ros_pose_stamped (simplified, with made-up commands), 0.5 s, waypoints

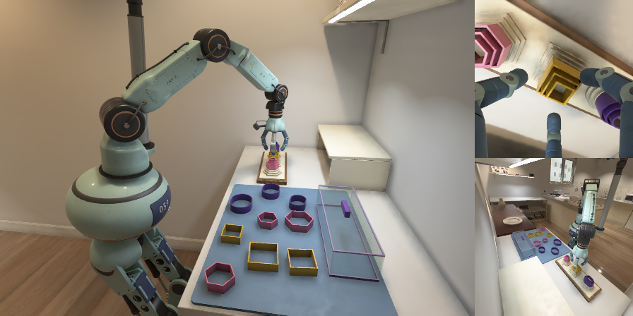R 442 399 99, 0 0 -100, 2 100 0, 64, tips 0 -40 146, 35 20 146, -35 20 146. Base. Camera 476 -740 525, -16 91 -38, 99 17 -2
pose: {position: {x: 0.4416, y: 0.3990, z: 0.0994}, orientation: {x: -0.009, y: -1.000, z: -0.001, w: 0.002}}
gripper: {position: 0.0645}
thumb: {thumb_x: 0.0000, thumb_y: -0.0401, thumb_z: 0.1463}
index: {index_x: 0.0351, index_y: 0.0200, index_z: 0.1463}
middle: {middle_x: -0.0347, middle_y: 0.0202, middle_z: 0.1464}
base: {forward: 0.0000, left: 0.0000, turn_left: 0.000}

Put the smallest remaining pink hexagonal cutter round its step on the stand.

pose: {position: {x: 0.4402, y: 0.2391, z: 0.1127}, orientation: {x: -0.024, y: -1.000, z: -0.002, w: 0.002}}
thumb: {thumb_x: 0.0000, thumb_y: -0.0407, thumb_z: 0.1463}
index: {index_x: 0.0352, index_y: 0.0199, index_z: 0.1463}
middle: {middle_x: -0.0354, middle_y: 0.0198, middle_z: 0.1464}
base: {forward: -0.0002, left: -0.0001, turn_left: 0.000}
